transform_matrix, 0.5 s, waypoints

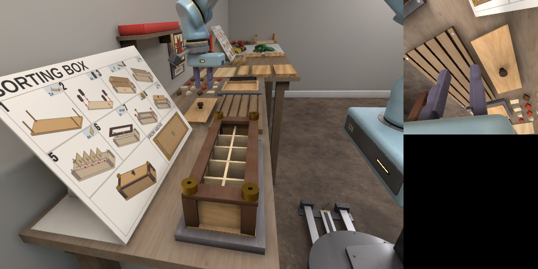R 610 -74 127, 0 1 -100, 97 -25 -1, 29. Base. Camera 443 574 297, 23 -86 -46, -97 -22 -7
matrix: 0.249 0.968 -0.003 0.610 0.968 -0.249 0.012 -0.074 0.011 -0.006 -1.000 0.127; gripper: 0.029
base: 0.000 0.000 0.000

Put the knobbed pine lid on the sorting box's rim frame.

matrix: 0.044 0.999 0.007 0.655 0.999 -0.044 0.005 -0.190 0.006 0.007 -1.000 0.118
